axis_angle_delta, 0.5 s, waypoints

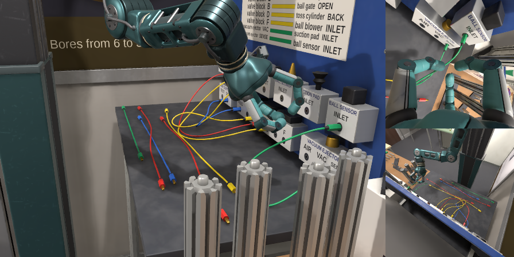R 400 -323 165, 66 -27 -70, -2 -94 33, 22, tips 0 -19 136, 17 10 136, -17 10 136. Base. Camera 55 -895 375, 25 91 -34, 97 -26 1

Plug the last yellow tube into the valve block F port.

position: -7.5 6.4 -6.4; rotation: 0.11 0.15 -0.98 34.1; gripper: 2.3; thumb: 0.0 -0.1 0.0; index: 0.0 0.0 0.0; middle: 0.0 0.0 0.0
base: 0.0 0.0 0.0
